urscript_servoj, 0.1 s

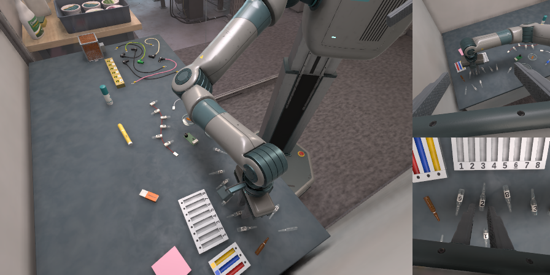R joints 50 40 -53 94 -120 100 -73, 619 -294 35, 0 0 -100, -91 -41 0, 25. L joints 159 20 -135 130 -3 5 -34, 461 -70 498, 29 -71 -64, -92 -39 1, 128. Torso joints 797. Camera 852 -386 652, -62 -7 -78, -14 99 2
servoj([0.8663, 0.6912, -0.9182, 1.6319, -2.0902, 1.7369, -1.2754]) # right
rq_move(206) # right
servoj([2.7773, 0.3492, -2.3566, 2.2647, -0.0562, 0.0941, -0.5961]) # left
rq_move(0) # left
set_torso([0.797])

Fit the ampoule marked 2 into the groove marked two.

servoj([0.8636, 0.6919, -0.9201, 1.6281, -2.0920, 1.7301, -1.2861]) # right
